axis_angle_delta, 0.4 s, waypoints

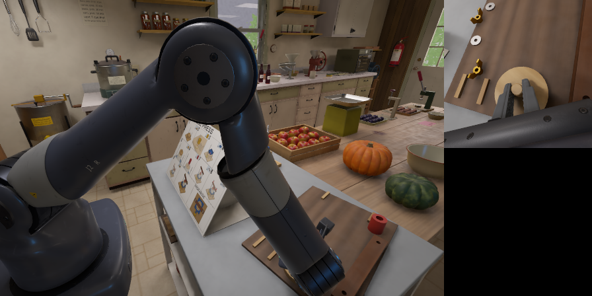R 554 -192 46, 50 40 -76, 63 -77 1, 17. Base. Camera 206 -409 541, 43 79 -43, 88 -48 -1

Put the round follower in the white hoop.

position: 0.5 1.4 6.3; rotation: -0.08 -0.20 0.98 0.2; gripper: 1.1
base: 0.0 0.0 0.0
